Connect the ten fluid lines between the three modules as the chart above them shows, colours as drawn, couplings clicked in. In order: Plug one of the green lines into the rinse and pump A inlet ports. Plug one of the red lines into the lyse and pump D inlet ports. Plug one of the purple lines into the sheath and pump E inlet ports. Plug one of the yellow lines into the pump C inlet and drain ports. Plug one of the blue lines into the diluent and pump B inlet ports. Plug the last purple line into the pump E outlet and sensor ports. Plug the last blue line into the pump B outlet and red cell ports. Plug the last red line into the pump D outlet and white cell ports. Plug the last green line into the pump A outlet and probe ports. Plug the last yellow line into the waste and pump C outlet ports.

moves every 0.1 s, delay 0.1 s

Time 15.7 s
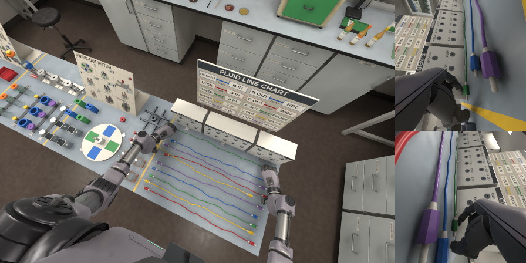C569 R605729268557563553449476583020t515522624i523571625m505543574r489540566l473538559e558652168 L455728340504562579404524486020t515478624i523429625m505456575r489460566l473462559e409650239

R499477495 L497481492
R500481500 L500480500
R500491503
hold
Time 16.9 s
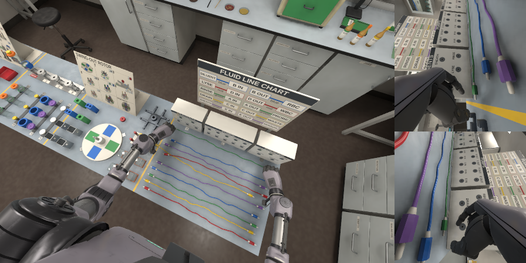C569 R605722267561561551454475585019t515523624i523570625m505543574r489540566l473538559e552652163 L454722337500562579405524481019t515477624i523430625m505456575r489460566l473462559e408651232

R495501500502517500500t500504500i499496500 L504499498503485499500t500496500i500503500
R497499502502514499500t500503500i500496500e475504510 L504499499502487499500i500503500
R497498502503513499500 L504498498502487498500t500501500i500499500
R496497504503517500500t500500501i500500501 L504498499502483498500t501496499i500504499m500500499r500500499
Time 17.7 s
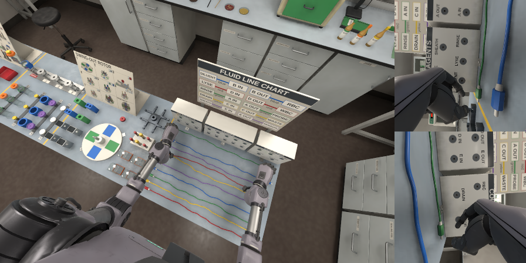C569 R601721267580559511511467594005t515532624i522561625m505543573r489540566l473538559e532655176 L457721335458559569433531433010t515470624i522435625m505456574r489459566l473462559e429655224

R495499505495526503500m500500501r500500501l500500501 L508498500495473501500i500498501l500500501
R495499505494522503500 L508499500494476502500t500498500i500502500l500500501
R496499505494518503500 L507499501494480502500t500491498i499509498m500500497r500500497l500500498
R498499503495513502500 L504500500495487502500t500501500i500499500m500500499r500500499l500500499
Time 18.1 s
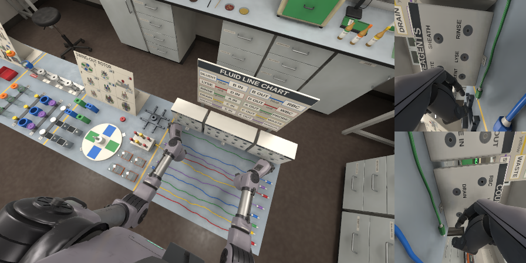C569 R599720268576562479545475586009t515529625i522563626m505543574r489540567l473538560e529654190 L459720334436562545461525411007t515469624i522437625m505457574r489460566l473462560e443655229

R498500502496508502500 L503499500497492502500t500504501i500498501m500500501r500500501l500500501
R498500500497504501500 L501500500498496502500l500500502
L501500500l500500501
hold
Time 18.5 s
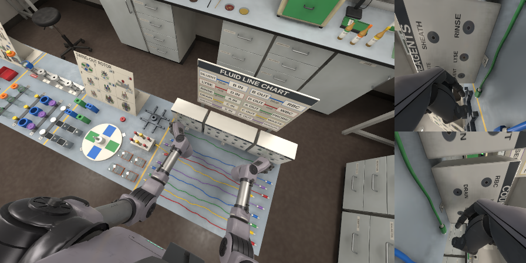C569 R599720268572562468554480582009t515529625i522563626m505543574r489540567l473538560e529653194 L460720334430562536470520407008t515470624i522436625m505457574r489460566l473462560e446654232

hold
hold
hold
R504510506501501501500 L505511508500498499500
R508519510 L510520515
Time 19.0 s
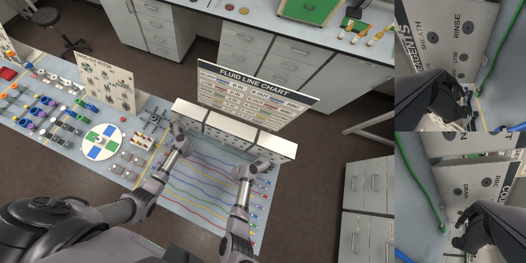C569 R599720268572562468554480582009t515529625i522563626m505543574r489540567l473538560e529653194 L460720334430562536470520407009t515471624i522437625m505457574r489460566l473463560e446654232

R507517509 L510517513
R502513503 L504512504500499500500
L499508498
L500502500
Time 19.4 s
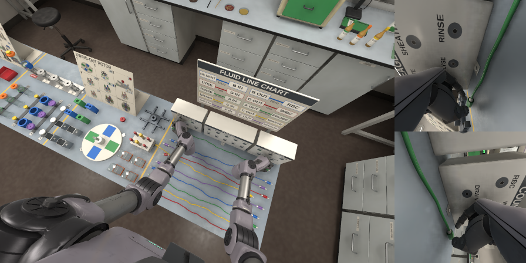C569 R601727271571563468555480581009t515529625i522563626m505543574r489540567l473538560e534652202 L463727338430563534472520406009t515471624i522437625m505457574r489460566l473463560e452652242

hold
R499501499
hold
R500502500 L500502500
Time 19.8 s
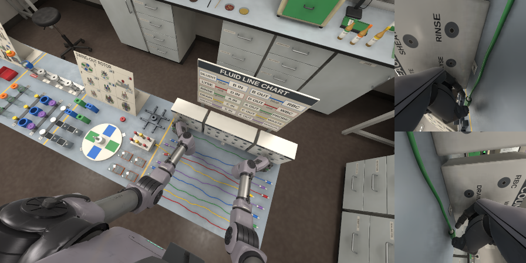C569 R601728271571563468555480581009t515529625i522563626m505543574r489540567l473538560e534652202 L463728338430563534473520406009t515471624i522437625m505457574r489460566l473463560e452652242

R500504500 L500504500
R500505500 L500505500
R500505500500501500500 L500505500
R500504501 L500504500
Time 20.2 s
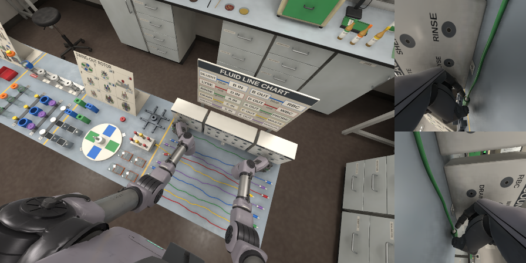C569 R601729271571563468555480581009t515529625i522563626m505543574r489540567l473538560e534651204 L462729338430563534473520406009t515471624i522437625m505457574r489460566l473463560e453651244

R500504501 L500504500
R500505500 L500505500
R500499499t502500500 L500499500
Rt503500500 L499498499
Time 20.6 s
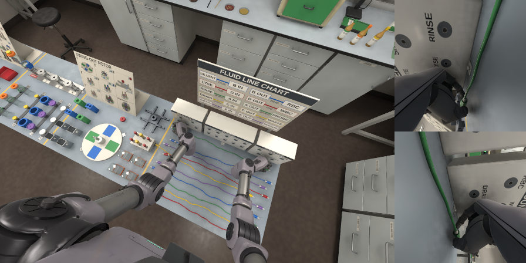C569 R601730271571563467555480581009t512529625i522563626m505543574r489540567l473538560e535651205 L463730338430563534473520406009t513471624i522437625m505457574r489460566l473463560e453651244

Rt503500500 Lt502500500
hold
hold
hold
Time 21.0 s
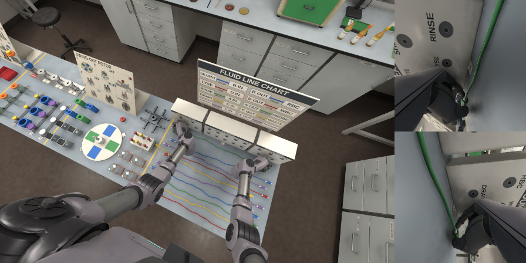C569 R601730271571563467555480581009t515529624i522563626m505543574r489540567l473538560e535651204 L463730338430563534473520406009t515471624i522437625m505457574r489460566l473463560e453651244

R500501499 L500501500500501500500
R499502499500499500500t501502500i500497500 Lt501499500i500501500
Rt501505500i500494500 L500501499t501495500i500504500
Rt501505500
Rt501505500i499494500 Lt501495500i500505500
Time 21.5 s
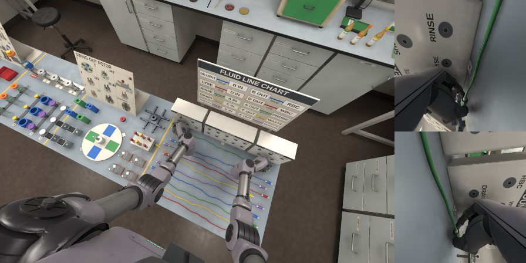C569 R600730271571563468555480581005t514532624i522560626m505543574r489540567l473538560e534651204 L463730337430563534472520406006t514469624i522439626m505457574r489460566l473463560e453651244

R500501499t501500500i500494500 Lt501496500i500505500
Rt501505498i499493497r500500499l500500499 Lt501498499i500503499
Rt502511496i499489495m500500497r500500497l500500497 Lt501493498i499507497m500500498r500499498l500500498
Rt502516495i499486493 Lt501492498m500500497r500500497
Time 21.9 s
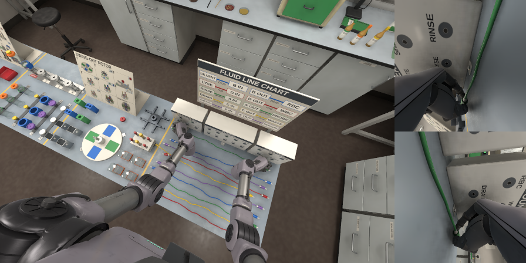C569 R600730271571563468555480581003t514532624i521557626m505543574r489540566l473538560e534651204 L463730338430563534472520406003t514467624i521441626m505457574r489460566l473463560e453651244

Rm500500497r500500497 Lt501494498i499505498m500500497l500500497
Rm500500497r500500497l500500498 Lt502493498i500505498m500500497r500500497
Ri499486494m500500497r500500497l500500498 Lt502494498m500500497r500500497l500500498
Rt504513496m500500497r500500497l500500498 Li500506498m500500497l500500498
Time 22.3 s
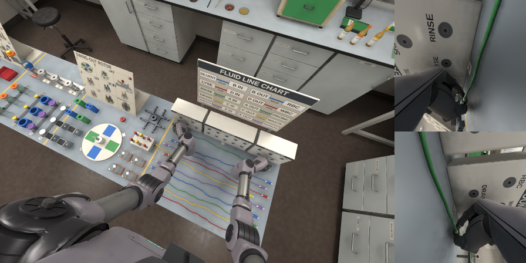C569 R600730271571563468555480581001t513535624i521557625m505544570r489540562l473538556e534651204 L463730337430563534472520406002t514466624i521441625m505457570r489460562l473463557e453651244

Rm500500497r500500497l500500498 Lm500500497r500499497l500500498
R499499498501500500500t505516495i499483493m500500497l500500498 L499499499501501500500t501493498i499508498m500500497l500499498
R495489490507496499500t506526489i498474487m500500497r500501498l500501498 L496489491506505496500t502488497i499512496r500499498l500499498
R490477480513492498500m500500497r500501498l500501498 L492479480510509492500t502487496i499514495m500499498r500499498l500499498
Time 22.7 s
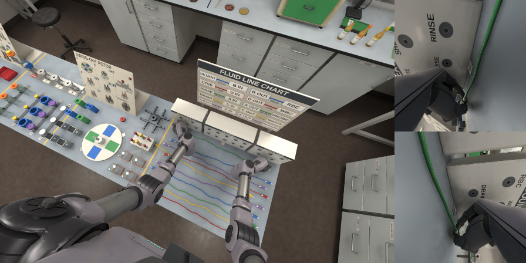C569 R600728270572564472553476581001t513535624i521557625m505544566r489540559l473538554e532652199 L463728337433563539470524408002t514466624i521442625m505457566r488459559l473462554e451653239

R483477464513488498500t505522492i498478490l500501498 L486478465510514492500t503485495i499515494m500499498r500499498l500499498
R480481458509485498500t507524490i498475487m500501498r500501498 L483482458508518494500t503482494i498518493m500499498r500499498
R477484454505482497500t508527488i498472485l500501499 L481485454506521497500t504479492i498520490m500499498r500499498l500499499
R474485452503480498500t508529487i498471484m500501499r500501499 L480487452504522500500t505477491i498523489l500499499
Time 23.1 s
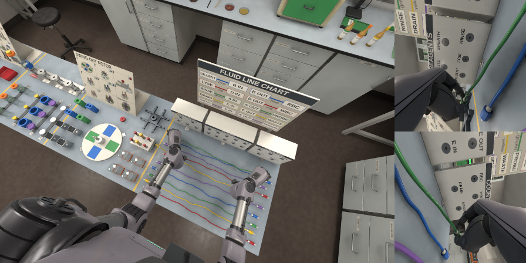C569 R591720255577564496535464586000t512535623i521557625m505544563r488542556l473539552e520653169 L457720321451563559452537421001t513465624i521442625m505455564r488458556l472461552e433654212

R469485460502479499500r500501499l500501499 L482488454502523502500t506474489i498526487
R466485475502478501500l500501499 L488489459500524502500t508471487i498527485
R463489504504477503500r500501500 L505489470500524499500
R465492528506478504500 L524489482500522496500i498527485
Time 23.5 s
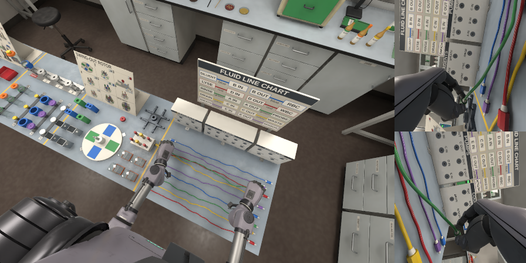C569 R578715244574565518511462592000t510536623i521556625m505545563r488543555l472540551e514648150 L452716306469562572430536439000t511464623i521443625m505455563r488457556l472460551e419649197

R473494536506481503500t511528487e493502512 L533492495500518495500
R478496530505484503500e505504509 L529495502499515496500e493502510
R479498527504486503500e515505505 L528497505500514496500e490504517
R481496527505486502500e511505509 L528496506501515496500e496505516
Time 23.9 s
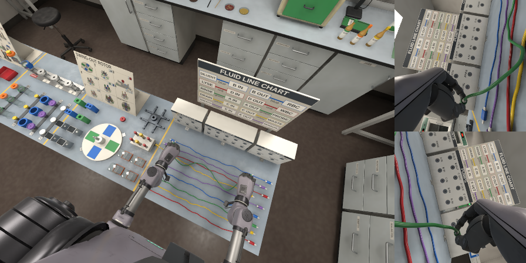C569 R566713260562566543487455588000t510536623i521556625m505545563r488543556l472540551e514649152 L467713304494564577418541459000t511463623i521443625m505455563r488457556l472460551e416648197

R477496532506483502500 L535496508501518495500
R471496539506479503500 L541496509500521495500t511472488
R470496543505477503500t512528488 L545496511500522495500
R470497543505476503500 L547496511499523495500
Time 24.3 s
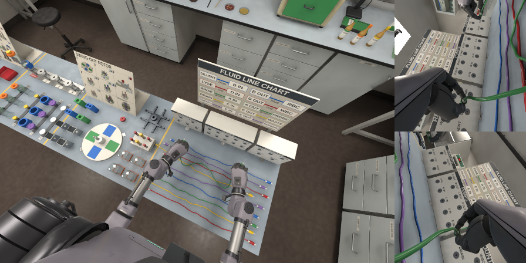C569 R556711274549563561468448579000t510536623i521556625m505545563r488543556l472540550e515650158 L482711306516563576414546480000t511464623i521443625m505455563r488457556l472460551e418650202

R470497541505476504500 L546495511498522495500
R470496541505476504500 L547495511498522496500
R475496537504479503500 L541496510498519496500
R481497529503483502500 L532497508498516497500t512472487i498528485
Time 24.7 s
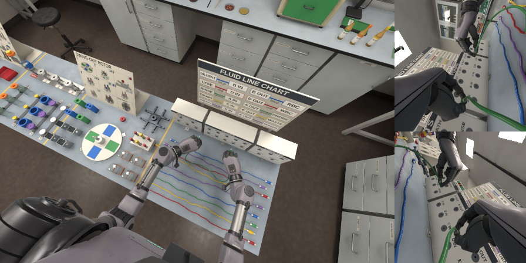C569 R541709293520559578445441559000t512535623i521556625m505545563r488543556l472540550e521654176 L504709310545562565415552509000t511464623i521443625m505455563r488457556l472460551e429655218

R487498519502489502500t512529487 L521498505498511498500
R492499511501493502500 L513498504499507499500
R495500505500496501500t511527488i498473486 L507499502t510478491i498522489m500500499
R499500502t509519493i498480491r500500499 Lt508486495i498515493l500499499
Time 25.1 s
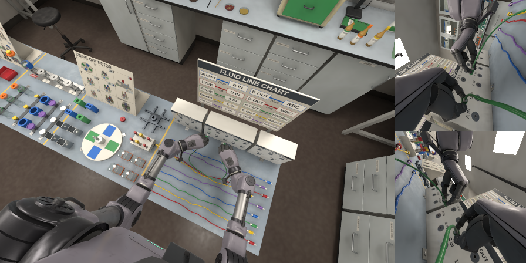C569 R537709299510558581440439552001t514535624i521556625m505545563r488543556l472540550e524654182 L511709312553562558417554518000t514464624i521443625m505455563r488457556l472460551e433655225

Rt508513495i499486494 Lt508487496i499513494
Rt506514496 Lt506487496
L500500500t504486496
Rt502515495r500500501 B498506500
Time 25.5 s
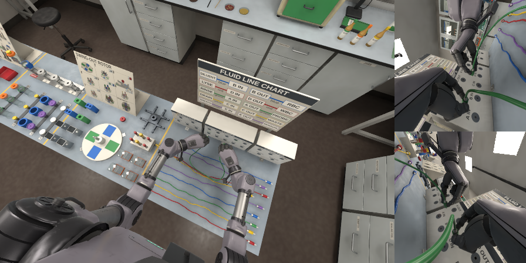C569 R537709299510558581440439551003t518533625i521557625m505545563r488543555l472540550e524654183 L511708312553562558418554518003t519467625i521443625m505455562r488457556l472459550e433655225

Lt501484495i499512496 B494519500
B488534500
Rt501516495i499487495 B485544500
B485544500
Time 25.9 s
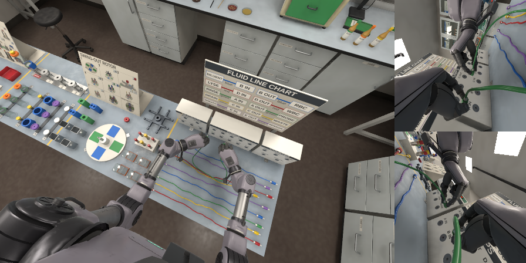C569 R537709299510558581440439551003t518533624i521557625m505545563r488543556l472540550e524654183 L511709312553562558417553518002t517466625i521442625m505455562r488457556l472459550e433655225

Lt501486495i499513495 B487537500
B492523500
hold
hold
